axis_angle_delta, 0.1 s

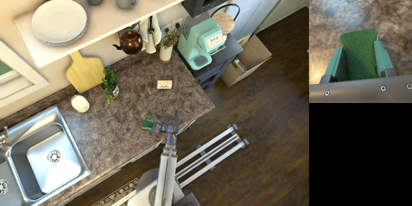R 480 -183 954, 64 53 -55, 64 -77 0, 45. Base. Camera 257 -9 2326, 23 -20 -95, -54 -84 4

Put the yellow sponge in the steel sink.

position: 1.8 2.7 1.3; rotation: 0.60 -0.70 0.39 5.1; gripper: 4.4
base: 0.0 0.0 0.0
